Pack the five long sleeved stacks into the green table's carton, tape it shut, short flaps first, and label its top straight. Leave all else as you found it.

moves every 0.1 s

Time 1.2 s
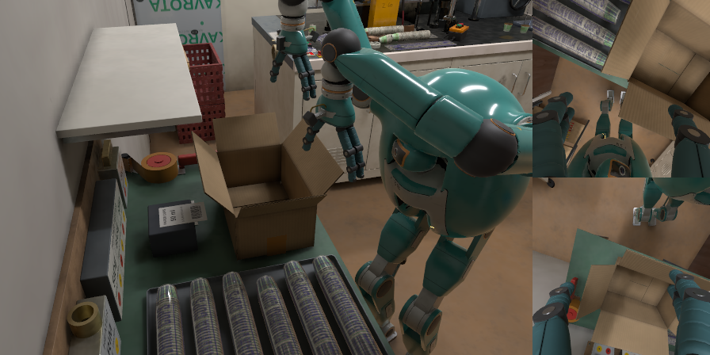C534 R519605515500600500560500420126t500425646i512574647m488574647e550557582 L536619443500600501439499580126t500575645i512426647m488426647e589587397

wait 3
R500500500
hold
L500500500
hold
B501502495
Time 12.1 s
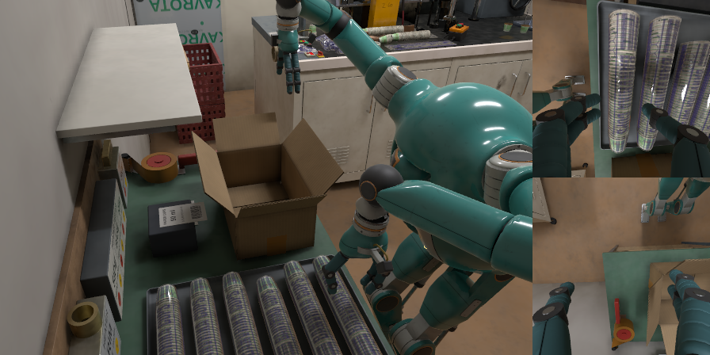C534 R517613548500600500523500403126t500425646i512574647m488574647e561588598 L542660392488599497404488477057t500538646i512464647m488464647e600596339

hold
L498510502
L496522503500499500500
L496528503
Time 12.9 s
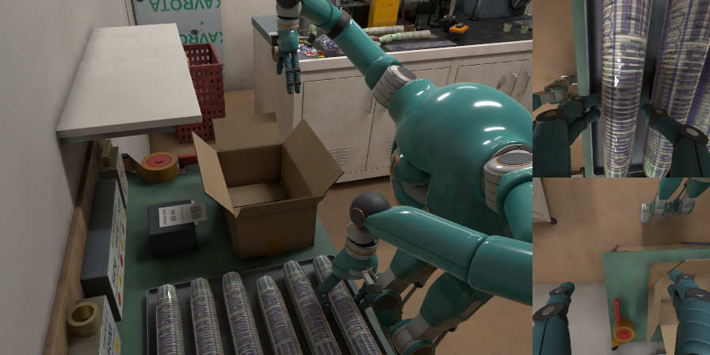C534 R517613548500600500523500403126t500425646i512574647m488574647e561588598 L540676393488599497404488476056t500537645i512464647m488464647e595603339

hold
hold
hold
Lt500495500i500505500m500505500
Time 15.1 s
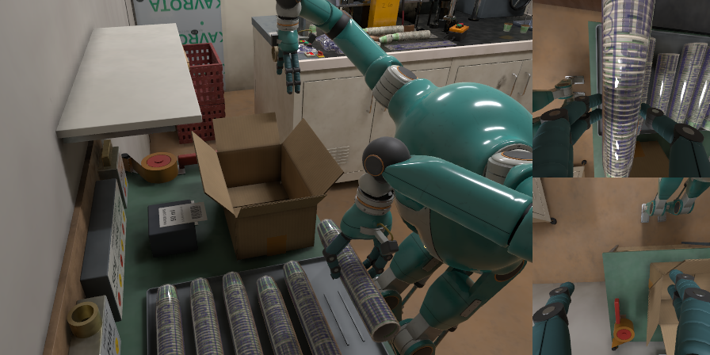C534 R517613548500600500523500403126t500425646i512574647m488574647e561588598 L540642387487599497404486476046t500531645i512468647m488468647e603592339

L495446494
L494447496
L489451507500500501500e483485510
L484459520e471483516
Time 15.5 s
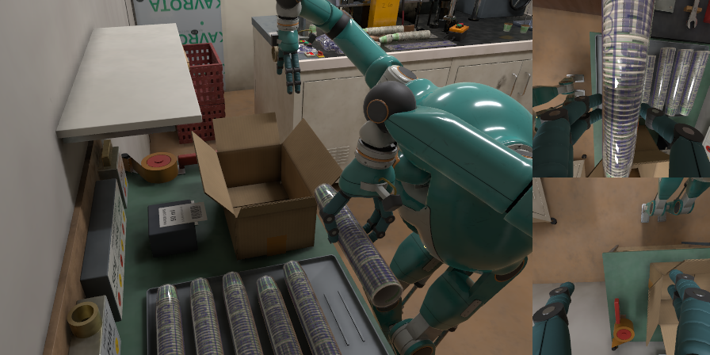C534 R517613548500600500523500403126t500425646i512574647m488574647e561588598 L536620388486599497404486476046t500531645i512468647m488468647e600587342

R500500501 L480474534e463485520
L477490544499500501500
L475499548
L475501549500500501500
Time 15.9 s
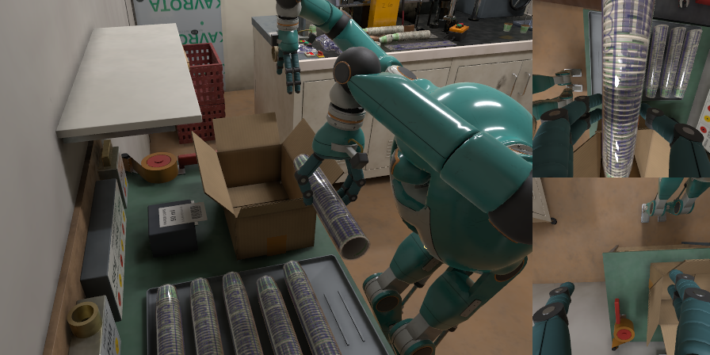C534 R517613548500600500523500403126t500425646i512574647m488574647e561588598 L527616407486599496404485476046t500531645i512468647m488468647e582582352

L476502549
L477502549500500501500
L477501549500500502500e468493537
L477501549e471492540
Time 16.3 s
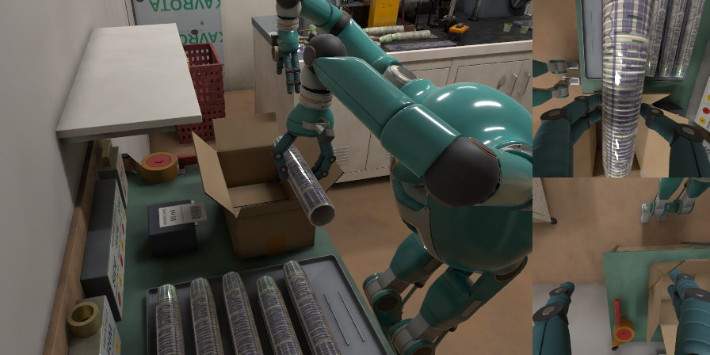C534 R517613548500600500523501403126t500425646i512574647m488574647e561588598 L517616428484599496404484476046t500531645i512468647m488468647e566579368

L476502549
L476502549
L476502549500501501500
L477501549500501502500
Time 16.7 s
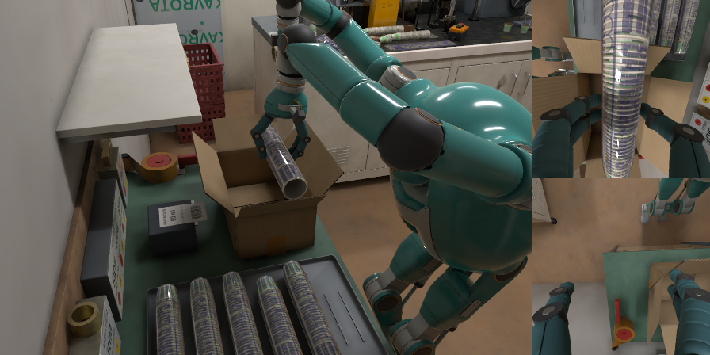C534 R517613548500600500523501403126t500425646i512574647m488574647e561588598 L506617450484599495404483477046t500531645i512468647m488468647e555578387

L477502549
L477505547
L481516542
L485525533500500502500
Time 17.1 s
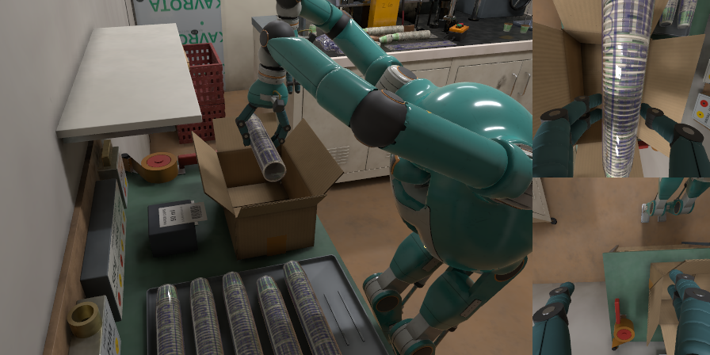C534 R517613548500600500523500403126t500425646i512574647m488574647e561588598 L498622469483598495404483477046t500531645i512468647m488468647e548579409

L491526520
L496521509
L499513503
L500507501
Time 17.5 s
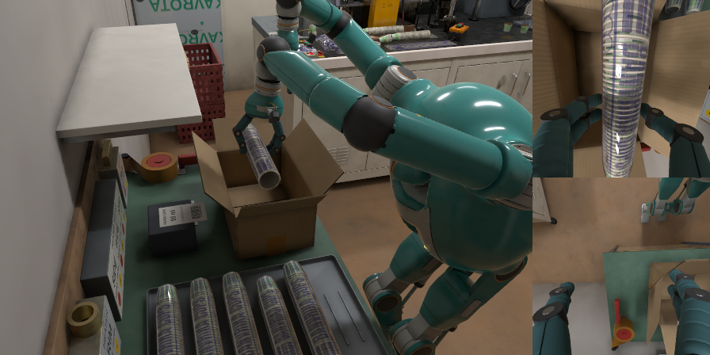C534 R517613548500600500523500403126t500425646i512574647m488574647e561588598 L496630473482598495405481477046t500531645i512468647m488468647e546584413

L500503501
hold
L500500500
hold
L500500500
hold
L500502500
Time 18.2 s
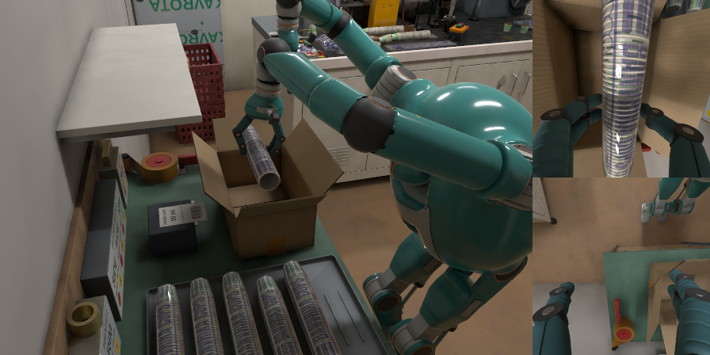C534 R517613548500600500523500403126t500425646i512574647m488574647e561588598 L496630473482598495405481477046t500531645i512468647m488468647e546584413

L499512500500500501500
L497525500499500503500
L496538500499500504500
L495547500499500505500
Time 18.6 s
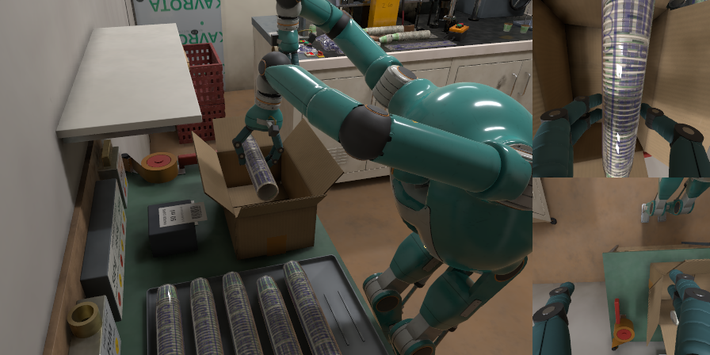C534 R517613548500600500523500403126t500425646i512574647m488574647e561588598 L495638473479598495405478477046t500531645i512468647m488468647e545589411

L494551500499500506500
L494551500499500506500
L494548499499500504500
L492542498499500502500e496519503
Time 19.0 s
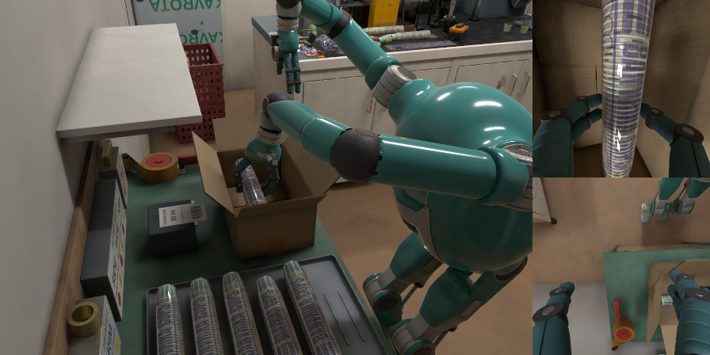C534 R517613548500600500523500403126t500425646i512574647m488574647e561588598 L492662473471595493407470477046t500531645i512468647m488468647e542599410

L492531498
L494522499500500501500
L495517499
L496513499
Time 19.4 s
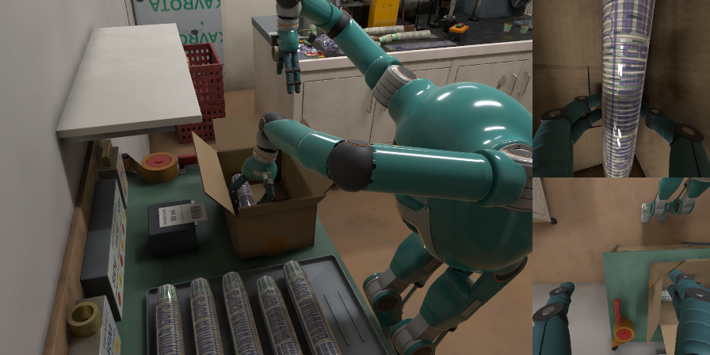C534 R517613548500600500523500403126t500425646i512574647m488574647e561588598 L489673473470595492408469477046t500531645i512468647m488468647e541604411

L497508499
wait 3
Lt500496499i500504499m500504499
Lt500501500i500501500m500501500
Lt500502500i500498500m500498500
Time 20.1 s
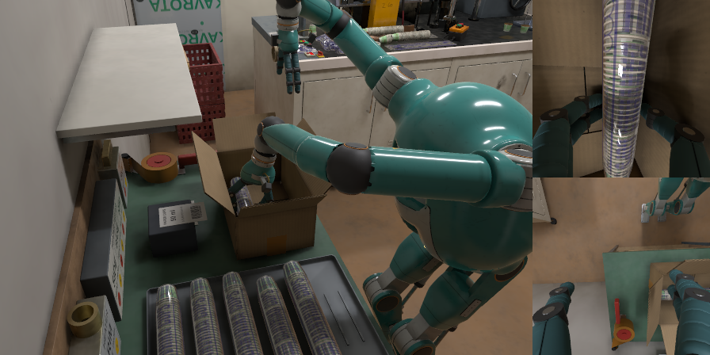C534 R517613548500600500523500403126t500425646i512574647m488574647e561588598 L488675472470595492408469477049t500533646i512468647m488467647e541606412

Lt500502500i500497500m500497500
Lt500503500i500496500m500496500
hold
Lt500503500
hold
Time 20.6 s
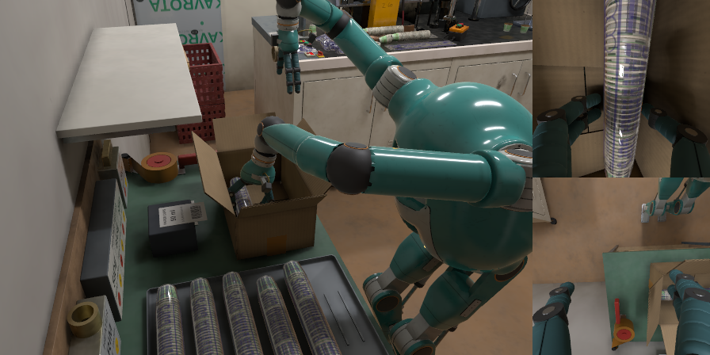C534 R517613548500600500523500403126t500425646i512574647m488574647e561588598 L488675472470595492408469477055t500536646i512464647m488464647e541606412

Lt500501500
hold
hold
L504489501
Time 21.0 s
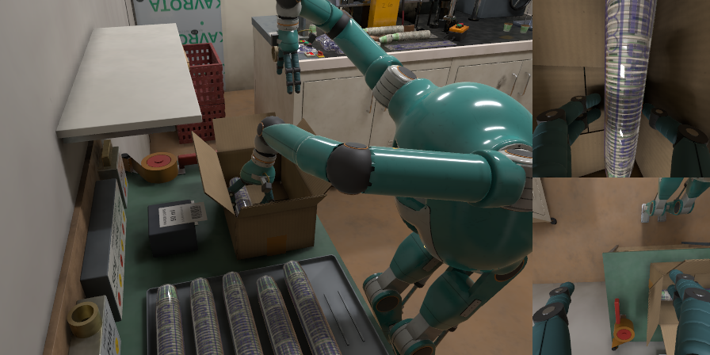C534 R517613548500600500523500403126t500425646i512574647m488574647e561588598 L488675472470595492408469477056t500537646i512464647m488464647e541606412

L508476502
L510466502500500499500
L510461500501500497500
L509455498502500494500
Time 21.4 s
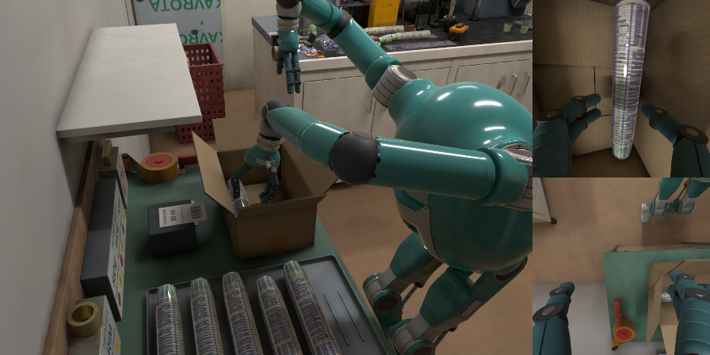C534 R517613548500600500523500403126t500425646i512574647m488574647e561588598 L492662473471596493407471477056t500537646i512464647m488464647e542598410

L508450495502500491500
L507448494502500489500
L508448494502500489500
L510450489502500490500
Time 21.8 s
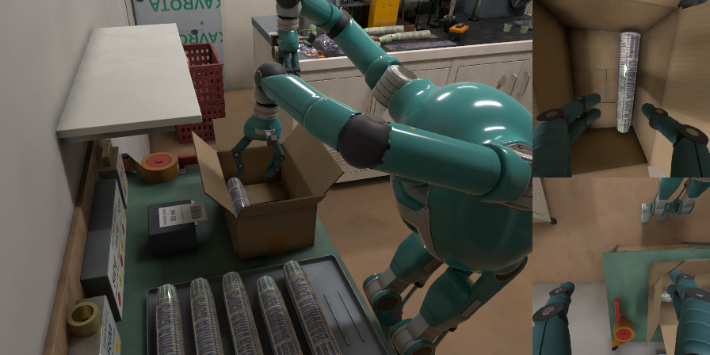C534 R517613548500600500523500403126t500425646i512574647m488574647e561588598 L496640471485599496404485477056t500537646i512464647m488464647e544589410

L512453482502500491500
L514461472502500493500
L517470464501500495500
L518481457
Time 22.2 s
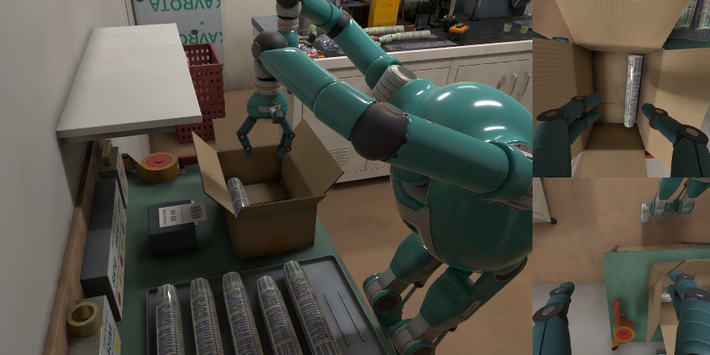C534 R517613548500600500523500403126t500425646i512574647m488574647e561588598 L501624462495600499403495477056t500537646i512464647m488464647e548582401

L519491453500499500500
L519498451499499502500
L519501450499500503500
L519501450499500503500
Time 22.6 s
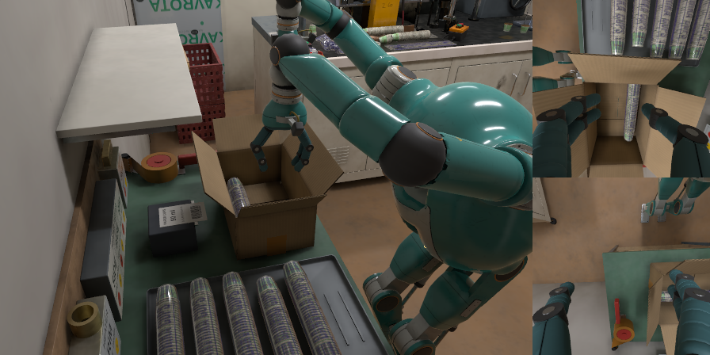C534 R517613548500600500523500403126t500425646i512574647m488574647e561588598 L510620439493600499403493476056t500537646i512464647m488464647e556581380

L519501450499500502500e529502455
L519502451499500502500e531502459
L518505452499499502500e533503462
L517511453499499503500
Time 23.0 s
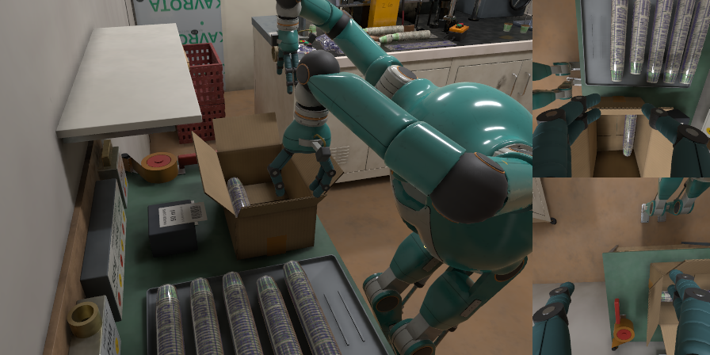C534 R517613548500600500523500403126t500425646i512574647m488574647e561588598 L518622417489599498404488476056t500537646i512464647m488464647e570583361

L516518455499500503500
L514529461499500503500
L511538468499500503500
L508545475498500502500
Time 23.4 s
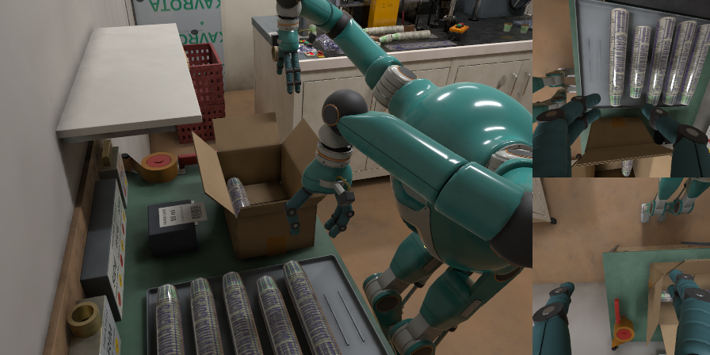C534 R517613548500600500523500403126t500425646i512574647m488574647e561588598 L524633400483599496405483476056t500537646i512464647m488464647e584589348

L506548479499500502500
L505549482499500503500
L505546483499499503500
L504535487
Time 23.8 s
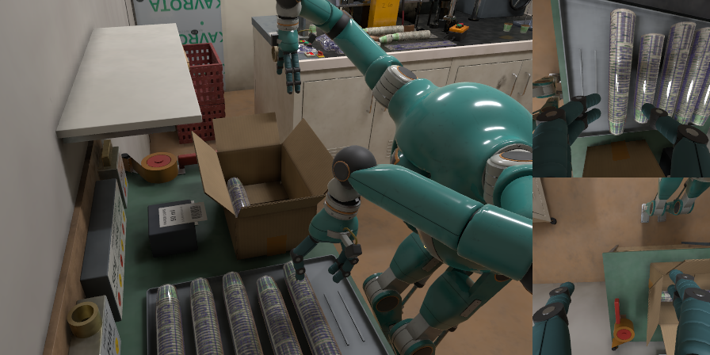C534 R517613548500600500523500403126t500425646i512574647m488574647e561588598 L526654392480598494405479475056t500537646i512464647m488464647e591597342

L502523491500500502500e510504495
L501512496
L500505498
L500502499
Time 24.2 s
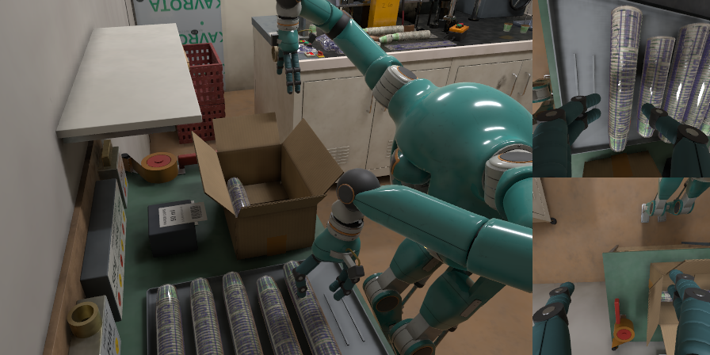C534 R517613548500600500523500403126t500425646i512574647m488574647e561588598 L527661389478597495406477476056t500537646i512464647m488464647e594598341

L500502499
hold
hold
hold
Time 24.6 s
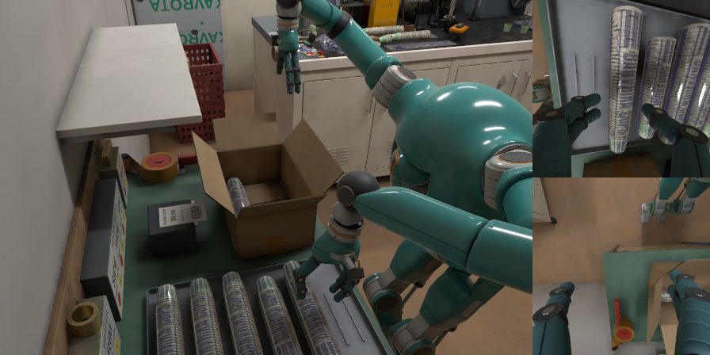C534 R517613548500600500523500403126t500425646i512574647m488574647e561588598 L527661389478597494406477475056t500537646i512464647m488464647e594599341

L497510501
L493520502500501500500
L492526501
L493526499
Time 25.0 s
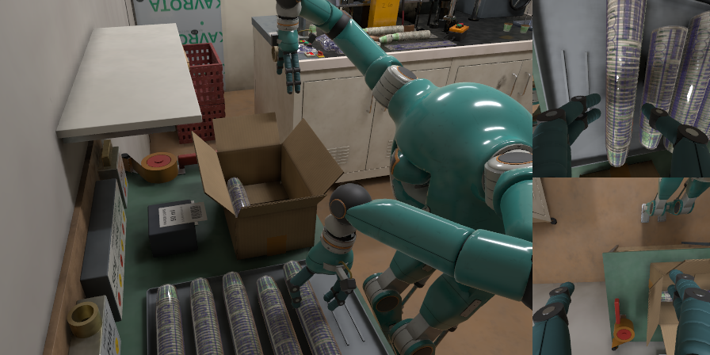C534 R517613548500600500523500403126t500425646i512574647m488574647e561588598 L524670389478597495405478476056t500537646i512464647m488464647e591602341

L494524499
L496520499
L498512499
hold
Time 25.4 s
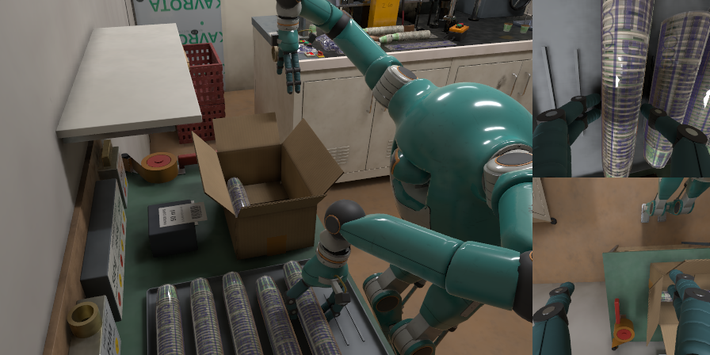C534 R517613548500600500523500403126t500425646i512574647m488574647e561588598 L523676389478597495406477476054t500535645i512464647m488464647e589606341

hold
hold
Lt500496501i500505500m500505500
hold
Lt500495500i500505500m500505500
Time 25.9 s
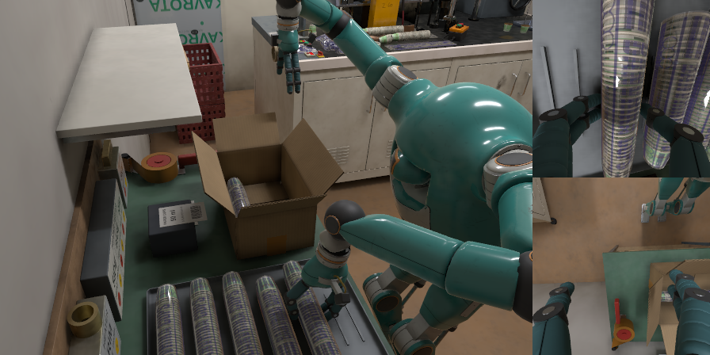C534 R517613548500600500523500403126t500425646i512574647m488574647e561588598 L522676389478597495406477476049t500533646i512467647m488466647e589606341

Lt500494500i500506500m500506500
Lt500497499i500502499m500502499
Lt500494499i500504499m500504499
Lt500490497i500507498m500507498
hold
Li500508499m500508499
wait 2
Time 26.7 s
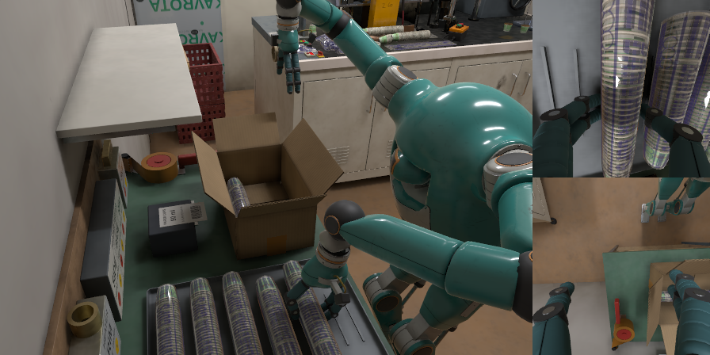C534 R517613548500600500523500403126t500425646i512574647m488574647e561588598 L522676389478597495406477476045t500530645i512468647m488468647e589606341

L503488498
L506475495
L507464493
L506459494500501499500e512481500
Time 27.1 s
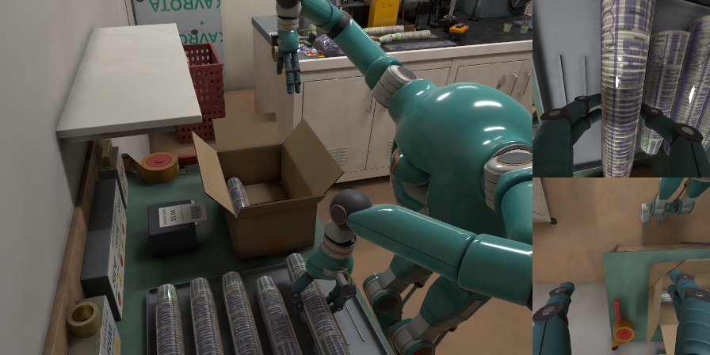C534 R517613548500600500523500403126t500425646i512574647m488574647e561588598 L524667387478597495406477476045t500531645i512468647m488468647e593602340

L502453494500500498500
L499448494501500497500
L498446494501500497500
L498446494501500497500
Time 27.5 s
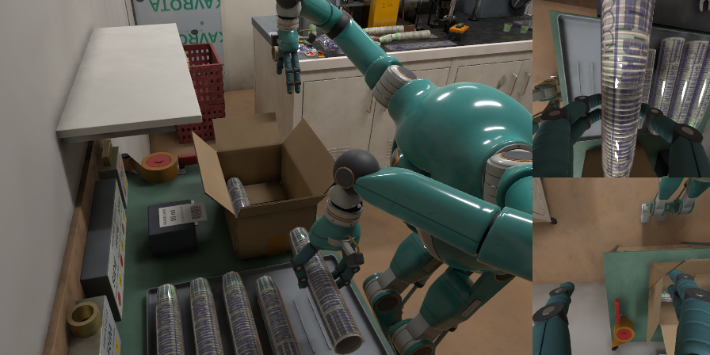C534 R517613548500600500523500403126t500425646i512574647m488574647e561588598 L525646384481598496405481476045t500531645i512469647m488468647e595594341

L497447495500500497500
L497448497500500497500e490482510
L494451508501500496500
L492457521501500496500
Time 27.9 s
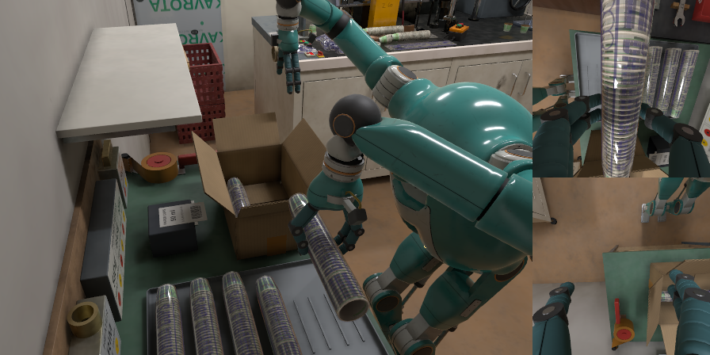C534 R517613548500600500523500403126t500425646i512574647m488574647e561588598 L524623384486599497404486476045t500531645i512469647m488468647e591587345

L489473536500500496500
L487488546500500497500
L486498551501500497500
L487501552501500497500
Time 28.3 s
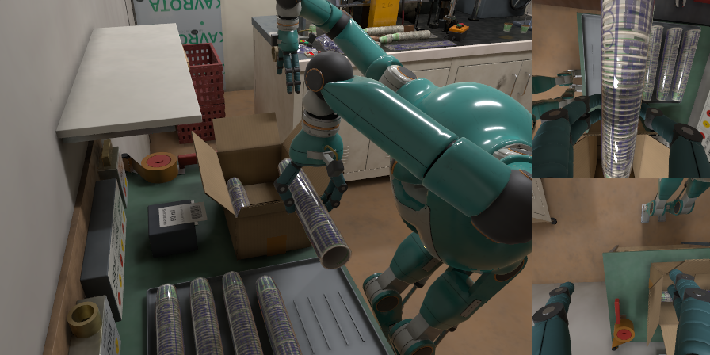C534 R517613548500600500523500403126t500425646i512574647m488574647e561588598 L519616400491600497403490477045t500531645i512469647m488468647e576583356

L487502553501500498500e468492533
L487502553501500498500e471492535
L487501553501500498500e475488538
L487502552501500497500e477488541
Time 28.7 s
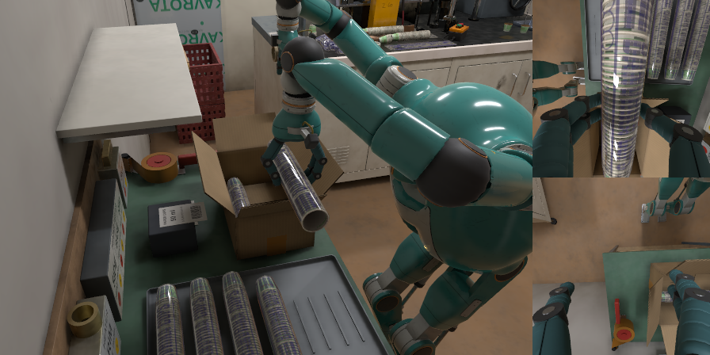C534 R517614548500600500523501403126t500425646i512574647m488574647e561588598 L513617425496600499403495476045t500531645i512469647m488468647e563579371

L487501552501500498500e479489543
L487503552501500497500
L487501552501500498500
L487502552501500498500
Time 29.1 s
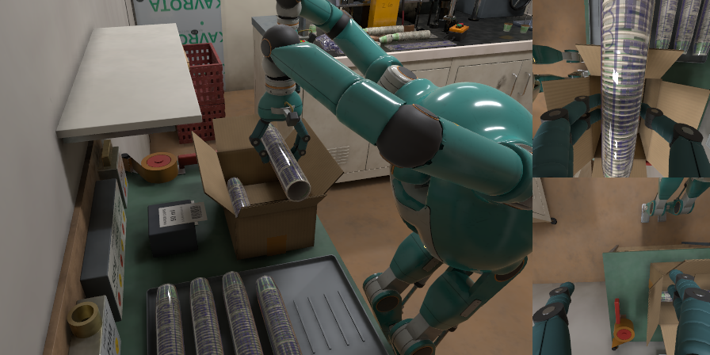C534 R517613548500600500523500403126t500425646i512574647m488574647e561588598 L508617448500600499403500476045t500531645i512469647m488468647e553577391

L487503552501500498500
L487506550501500497500
L489515544501500497500
L491525535501500498500
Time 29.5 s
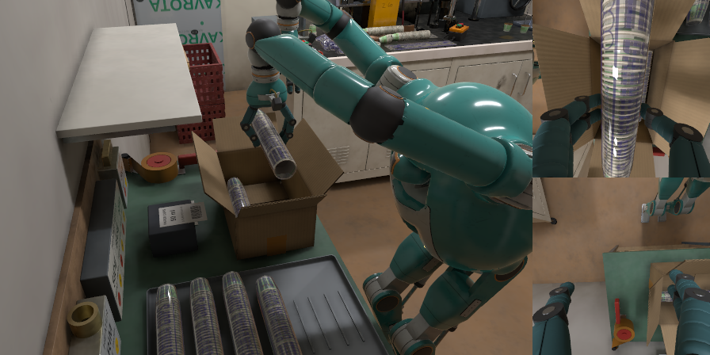C534 R517613548500600500523500403126t500425646i512574647m488574647e561588598 L503621470505600500403505476045t500531645i512469647m488468647e548580414

L494526521501500499500
L497521509501500499500
L499513502
L500507501
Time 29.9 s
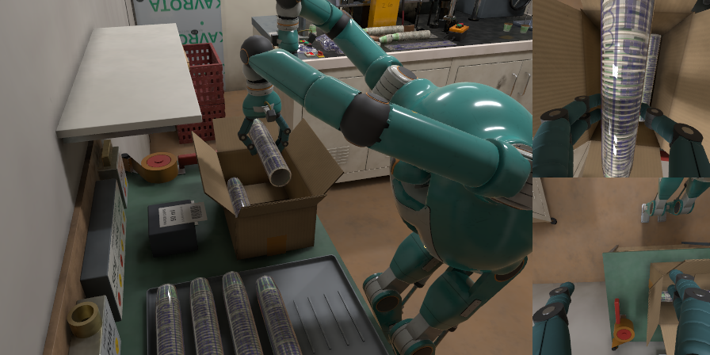C534 R517613548500600500523500403126t500425646i512574647m488574647e561588598 L501630475507600501403507476045t500531645i512469647m488468647e546585419

hold
L500501500
hold
L500500500
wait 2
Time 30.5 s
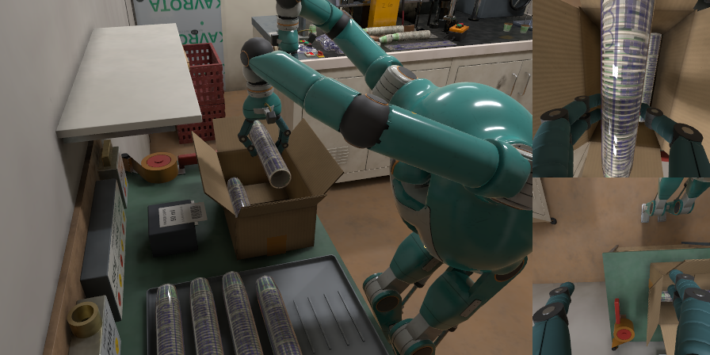C534 R517613548500600500523500403126t500425646i512574647m488574647e561588598 L501631476507600502403507476045t500531645i512469647m488468647e546585419

L501513500501500497500
L503527500501500494500
L504540501502500492500
L505547501502500491500
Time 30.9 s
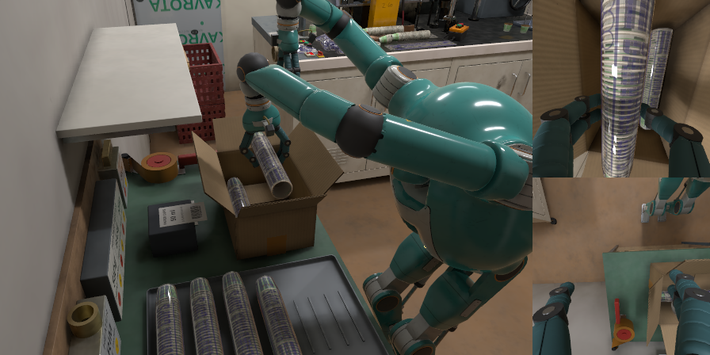C534 R517613548500600500523500403126t500425646i512574647m488574647e561588598 L503641476514599503404514476045t500531645i512469647m488468647e544591418

L505551501503500490500
L506551501503500490500
L507548501502500492500
L508543502501500494500
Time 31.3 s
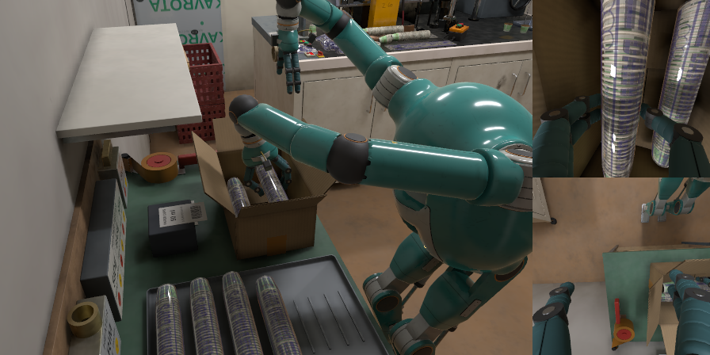C534 R517613548500600500523500403126t500425646i512574647m488574647e561588598 L505663476528596507407528477045t500531645i512469647m488468647e541606418

L508532502
L507523502
L505517501
L504514501
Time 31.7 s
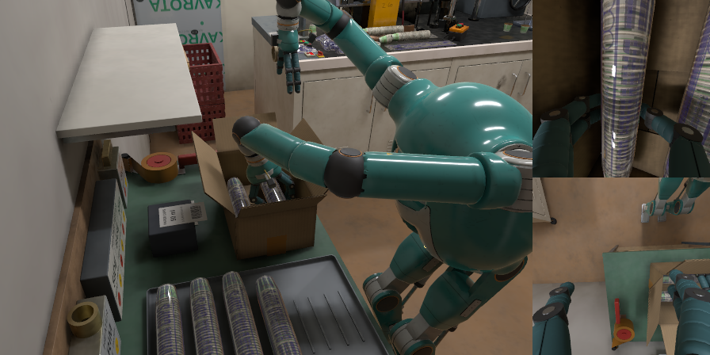C534 R517613548500600500523500403126t500425646i512574647m488574647e561588598 L508674477530595507408531477045t500531645i512469647m488468647e540612417

hold
L501502500
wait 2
Lt500495499i500504499m500504499
Lt500501500i500501500m500501500
Lt500501500i500498500m500498500
Lt500502500i500497500m500497500
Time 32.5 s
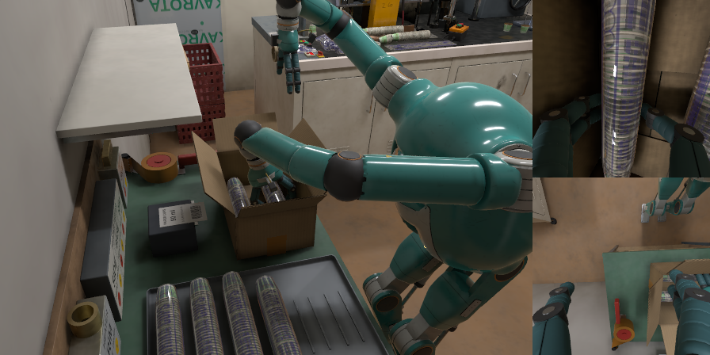C534 R517613548500600500523500403126t500425646i512574647m488574647e561588598 L509676477530595507408531477048t500533646i512468647m488468647e540613416

Lt500503500i500496500m500496500
Lt500503500i500496500m500496500
Lt500503500i500498500m500498500
Lt500502500
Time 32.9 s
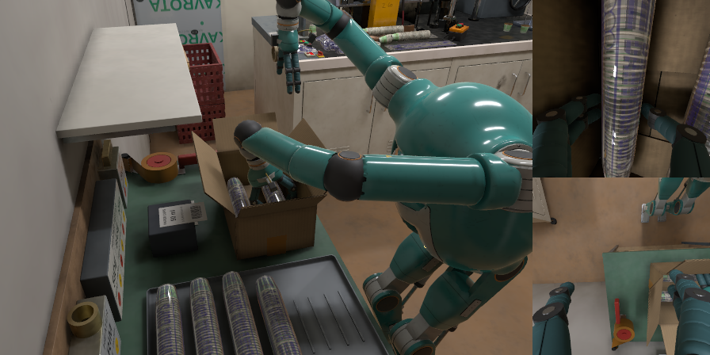C534 R517613548500600500523500403126t500425646i512574647m488574647e561588598 L509676477530595507408531477053t500535646i512465647m488465647e540613416

Li500499500m500499500
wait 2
L496488499
L493475498
L491465497500500502500
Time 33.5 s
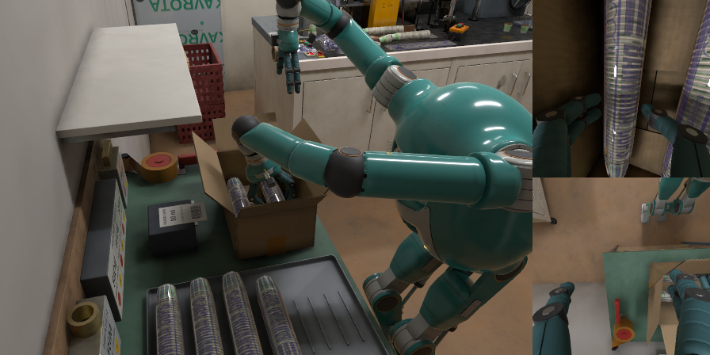C534 R517613548500600500523500403126t500425646i512574647m488574647e561588598 L508672477530595507408531477055t500536646i512464647m488464647e540610417

L491460496499500503500
L492453493498500506500
L494449492498500509500
L495446491498500511500
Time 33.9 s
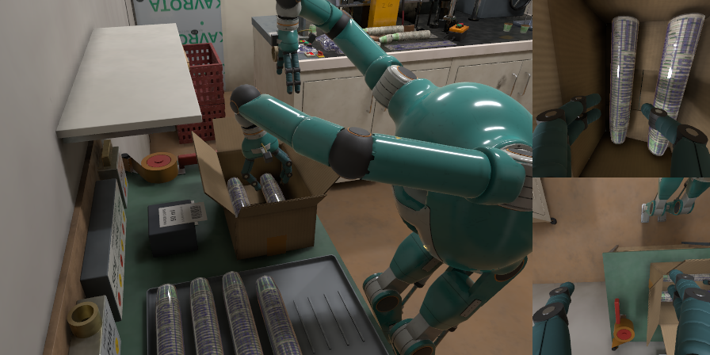C534 R517613548500600500523500403126t500425646i512574647m488574647e561588598 L504654475523597506406524477055t500536646i512464647m488464647e542598416

L496447489497500510500
L496449484497500510500
L495453478497500509500
L496461467498500508500
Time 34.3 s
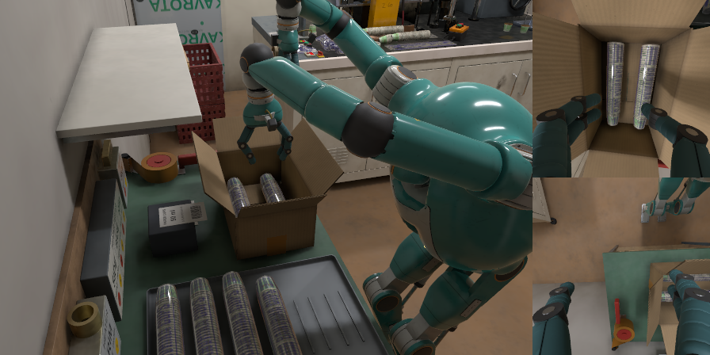C534 R517613548500600500523500403126t500425646i512574647m488574647e561588598 L502629467506600501403506476055t500536646i512464647m488464647e546584410

L496471457499500506500
L497483450499500503500
L497492447499500501500
L498498446
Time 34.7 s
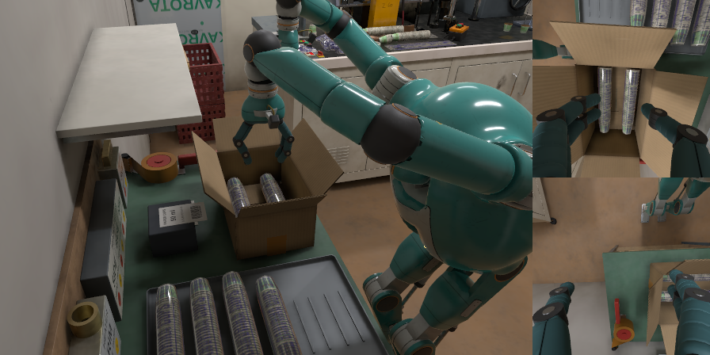C534 R517613548500600500523500403126t500425646i512574647m488574647e561588598 L500621447500600500403500476056t500536646i512464647m488464647e551580395

L498501446
L498502446500499500500e515501465
L498502446
L499501446
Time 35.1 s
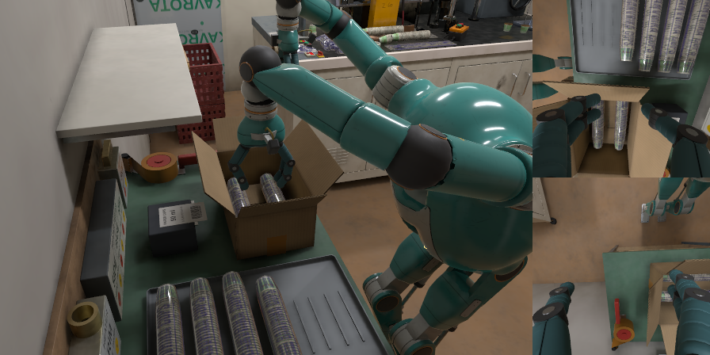C534 R517613548500600500523500403126t500425646i512574647m488574647e561588598 L499621426500600500403500475056t500536646i512464647m488464647e557581379

L498503446
L496510448
L494519451
L492529456
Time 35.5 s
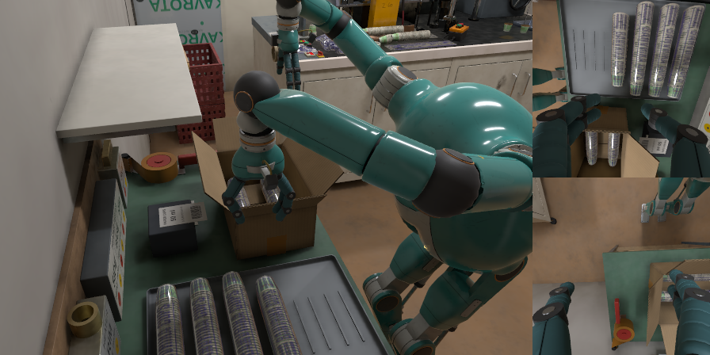C534 R517613548500600500523500403126t500425646i512574647m488574647e561588598 L497625401500600500403500475056t500536646i512464647m488464647e562585368

L491537462
L489543470
L489546475
L489546477
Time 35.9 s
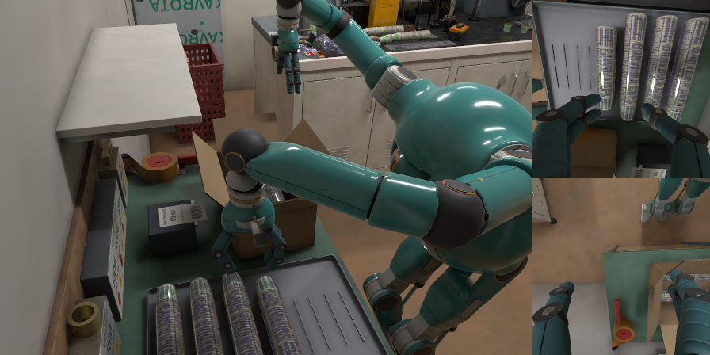C534 R517613548500600500523500403126t500425646i512574647m488574647e561588598 L493643387500600500403500475056t500537646i512464647m488464647e563594362

L489545478500499500500
L492535484
L494523489
L497512494
